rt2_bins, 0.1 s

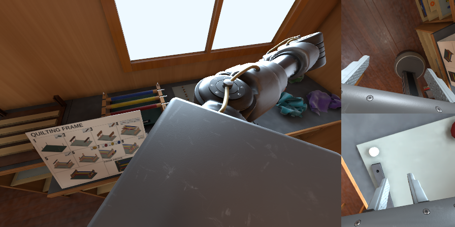R 79 -503 73, 1 0 -100, 61 -79 0, 37. L 539 332 419, 0 0 -100, 0 -100 0, 110. Base. Head -64 53. Camera 83 -68 695, 26 -55 -80, -90 -44 0

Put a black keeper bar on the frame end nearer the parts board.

0 117 132 122 128 128 128 170 128 128 128 128 128 128 0 128 128 128 128 128
